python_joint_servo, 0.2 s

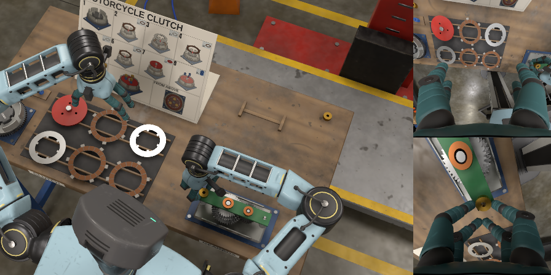R joints 89 34 -88 119 -91 91 115, 372 -67 92, 1 0 -100, -87 50 0, 25, tips 18 -18 131, 19 23 131, -19 7 132, -19 -7 131. L joints 127 47 -97 98 -62 106 -36, 432 200 308, 0 0 -100, 0 -100 0, 112, tips 19 66 131, 19 -66 131, -19 -66 131, -19 66 131. Torso joints 682. Base. Camera -135 -223 1466, 43 12 -90, 29 -96 1
right.servo_j([1.549, 0.601, -1.541, 2.083, -1.586, 1.592, 2.000])
right.gripper.move(0.025)
right.move_thumb(0.018, -0.018, 0.131)
right.move_index(0.019, 0.023, 0.131)
right.move_middle(-0.019, 0.007, 0.132)
right.move_ring(-0.019, -0.007, 0.131)
left.servo_j([2.214, 0.823, -1.692, 1.717, -1.082, 1.847, -0.633])
left.gripper.move(0.112)
left.move_thumb(0.019, 0.066, 0.131)
left.move_index(0.019, -0.066, 0.131)
left.move_middle(-0.019, -0.066, 0.131)
left.move_ring(-0.019, 0.066, 0.131)
torso.move(0.682)
base.move(0.000, 0.000, 0.000)

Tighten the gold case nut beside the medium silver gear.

right.gripper.move(0.006)
right.move_thumb(0.018, -0.005, 0.127)
right.move_index(0.019, 0.004, 0.125)
right.move_middle(-0.019, -0.011, 0.122)
right.move_ring(-0.019, 0.011, 0.122)
